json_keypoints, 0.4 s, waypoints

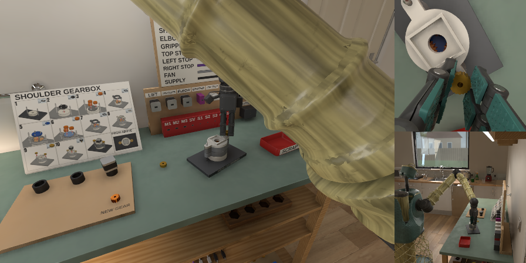R 113 -755 931, 0 0 -100, -40 -91 0, 21. Camera 365 -162 1263, -20 -86 -47, -97 24 -3
{"arm": {"points": [112.8, -755.8, 1051.1, 121.0, -736.6, 931.1, 104.5, -773.9, 931.0]}}

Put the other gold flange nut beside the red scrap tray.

{"arm": {"points": [107.1, -758.0, 1076.7, 113.6, -741.1, 956.8, 100.5, -773.5, 956.6]}}
